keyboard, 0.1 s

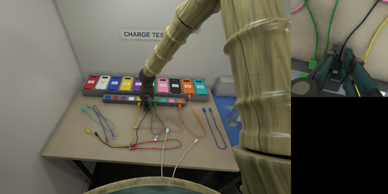R 8 656 577, 0 100 -1, -100 0 8, 14. Base. Camera 1495, 0 70 71, 100 0 0

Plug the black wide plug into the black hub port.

> x7
